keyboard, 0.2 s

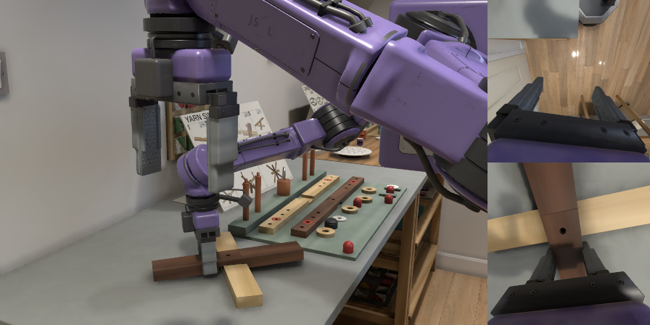R -75 467 1005, 6 100 1, 21 0 -98, 50. L -63 136 515, 0 100 0, 78 0 -62, 94. Base. Camera 490, 0 24 97, 100 0 0

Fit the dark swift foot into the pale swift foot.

R> d3 f2 w1 j1 x10
